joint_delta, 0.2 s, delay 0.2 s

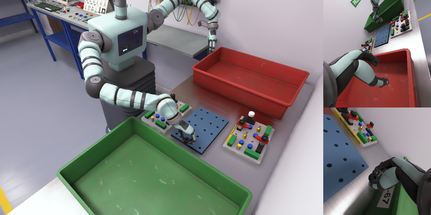R joints 76 51 -68 71 77 -54 47, 682 -218 87, 1 -1 -100, 98 21 1, 20, tips 13 23 104, 20 56 105, 5 56 105. L joints 50 115 -51 116 146 -47 -32, 424 378 218, 0 0 -100, -67 74 0, 50, tips 13 -8 104, 20 -70 105, 5 -71 105. Torso joints 201. Base. Camera 978 -692 783, -50 54 -67, 75 66 -3

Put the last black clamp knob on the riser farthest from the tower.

R477540552564712496134485t501514496i499493498m500493498 L500500500500499500501501t500500500i500500500m500500500 B500500500
